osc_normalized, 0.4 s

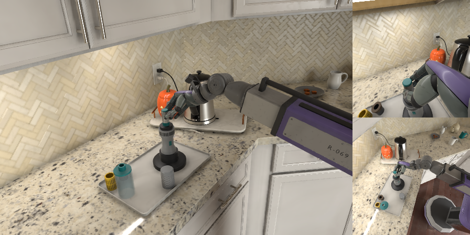R 745 234 1126, 24 70 -68, 94 -33 0, 18, tips 18 31 121, 22 65 123, 4 63 123, -12 57 119, -27 60 108. Camera 11 668 1535, 75 -49 -45, -57 -82 -6

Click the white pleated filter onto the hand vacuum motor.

[0.007, -0.002, 0.047, 0.000, 0.000, 0.000, 0.95, 0.010, 0.001, 0.000, 0.000, 0.000, 0.000, 0.000, 0.000, 0.000, 0.000, 0.000, 0.000, 0.000, 0.000, 0.000]
